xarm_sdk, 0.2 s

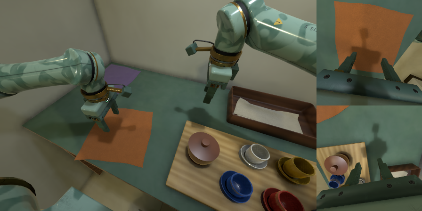R 541 -9 175, 5 1 -100, 100 9 5, 46. L 375 287 90, 2 -1 -100, -98 -18 -2, 68. Base. Head 22 47. Camera 195 30 448, 63 25 -73, 37 -93 0
right.set_servo_cartesian([540.8, -9.0, 175.3, 177.1, -0.4, 95.0])
right.set_gripper_position(352)
left.set_servo_cartesian([374.9, 286.7, 90.1, -179.0, -0.6, -79.7])
left.set_gripper_position(529)
base.move(0.0, 0.0, 0.0)
head.move(21.9, 47.1)

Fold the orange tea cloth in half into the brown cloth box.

right.set_servo_cartesian([511.8, 33.0, 168.7, 178.2, -0.6, 97.4])
right.set_gripper_position(391)
left.set_servo_cartesian([365.0, 323.5, 99.6, -179.1, -0.1, -76.7])
left.set_gripper_position(482)
